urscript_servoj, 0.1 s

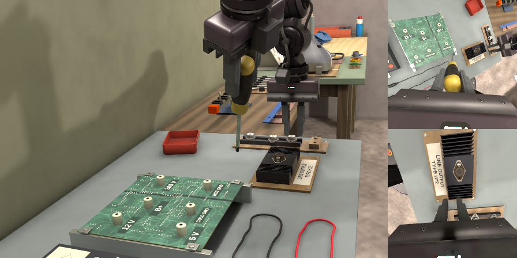R joints 85 37 -106 108 -73 -10 -99, 407 -133 82, 0 0 -100, 98 -18 0, 19. L joints 117 68 -115 110 -60 25 104, 486 219 273, 13 -48 -87, -58 -74 33, 30. Torso joints 731. Base. Camera 421 832 397, 21 -93 -30, -98 -20 -8
servoj([1.4803, 0.6495, -1.8579, 1.8936, -1.2705, -0.1776, -1.7359]) # right
rq_move(211) # right
servoj([2.0466, 1.1925, -2.0054, 1.9196, -1.0519, 0.4376, 1.8152]) # left
rq_move(185) # left
set_torso([0.731])
set_base([0.000, 0.000, 0.0000])

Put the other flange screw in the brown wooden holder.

servoj([1.5011, 0.4743, -1.8565, 1.7587, -1.2701, -0.1227, -1.6890]) # right
servoj([2.0490, 1.1943, -2.0038, 1.9215, -1.0535, 0.4395, 1.8165]) # left
rq_move(254) # left
set_base([0.000, 0.000, -0.0003])
